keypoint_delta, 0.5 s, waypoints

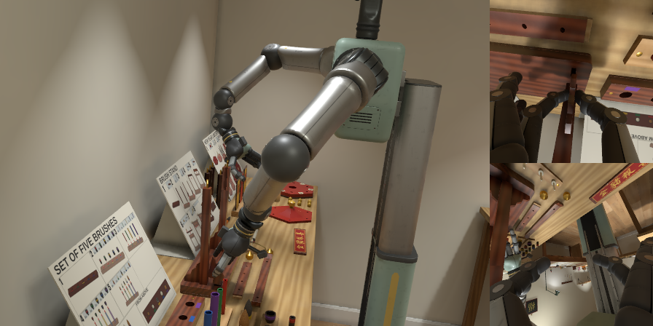R 66 483 1673, 52 70 -50, 76 -10 65, 60, tips 0 -39 137, 23 99 132, 0 38 139, -23 98 133. L -22 666 1314, -41 90 14, -16 8 -98, 1, tips 0 11 144, 23 -78 145, 0 -7 146, -23 -78 145. Base. Camera 743, 2 25 97, 100 -9 0

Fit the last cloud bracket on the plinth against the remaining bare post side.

R500500500497500497503500503t500500500i500504496m500500500r500503497 L500502504501500504499501495t500476487i500500500m500535476r500499500 B500500500
